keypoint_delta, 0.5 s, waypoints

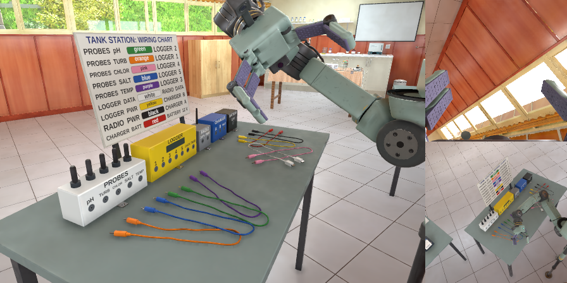R 107 46 350, 25 35 -90, 78 -63 -3, 120. Base. Camera 436, 0 34 94, 100 0 0

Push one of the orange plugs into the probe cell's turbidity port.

R467505525553448459250349501
